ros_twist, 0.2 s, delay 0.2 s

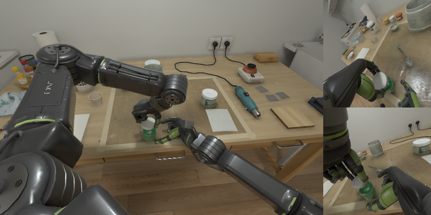R 394 305 830, -36 76 -54, 90 44 2, 56, tips 15 -2 124, 15 96 125, 6 43 75, -10 40 66, -22 39 59. L 374 351 870, 0 0 -100, 17 -99 0, 48, tips 16 -14 124, 24 -77 126, 7 -77 125, -10 -43 56, -22 -42 51. Camera 87 55 1315, 58 46 -67, 63 -78 0

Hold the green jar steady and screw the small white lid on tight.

right_twist: {linear: {x: 0.000, y: 0.000, z: 0.000}, angular: {x: 0.00, y: 0.00, z: 0.00}}
right_gripper: {position: 0.056}
right_thumb: {thumb_x: 0.000, thumb_y: 0.000, thumb_z: 0.000}
right_index: {index_x: 0.000, index_y: 0.000, index_z: 0.000}
right_middle: {middle_x: 0.000, middle_y: 0.000, middle_z: 0.000}
right_ring: {ring_x: 0.000, ring_y: 0.000, ring_z: 0.000}
right_little: {little_x: 0.000, little_y: 0.000, little_z: 0.000}
left_twist: {linear: {x: 0.000, y: 0.000, z: 0.000}, angular: {x: 0.00, y: 0.00, z: 0.00}}
left_gripper: {position: 0.033}
left_thumb: {thumb_x: 0.000, thumb_y: 0.000, thumb_z: 0.000}
left_index: {index_x: 0.000, index_y: 0.000, index_z: 0.000}
left_middle: {middle_x: 0.000, middle_y: 0.000, middle_z: 0.000}
left_ring: {ring_x: 0.000, ring_y: 0.000, ring_z: 0.000}
left_little: {little_x: 0.000, little_y: 0.000, little_z: 0.000}
